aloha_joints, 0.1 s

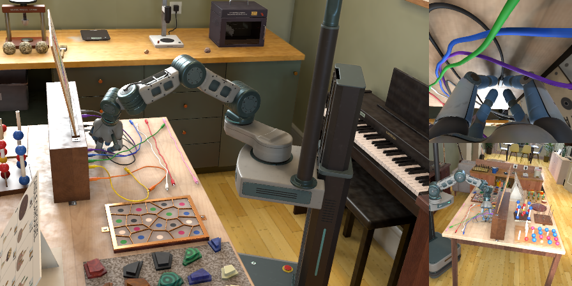R joints 33 -74 52 67 50 51 6, 671 73 26, 29 -39 -88, 94 -7 34, 22, tips 0 -21 158, 21 0 157, 0 21 157, -21 0 158. Torso joints 553. Base. Camera 37 1670 925, 12 -88 -45, -98 -17 7
[0.574, -1.283, 0.902, 1.178, 0.880, 0.894, 0.104, 0.14, 0.000, -0.021, 0.158, 0.021, 0.000, 0.157, 0.000, 0.021, 0.157, -0.021, 0.000, 0.158, 0.553, 0.000, 0.000, 0.000]

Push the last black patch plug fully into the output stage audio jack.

[0.573, -1.283, 0.901, 1.178, 0.880, 0.894, 0.103, 0.13, 0.000, -0.018, 0.158, 0.019, 0.000, 0.157, 0.000, 0.018, 0.157, -0.018, 0.000, 0.158, 0.553, 0.000, 0.000, 0.000]
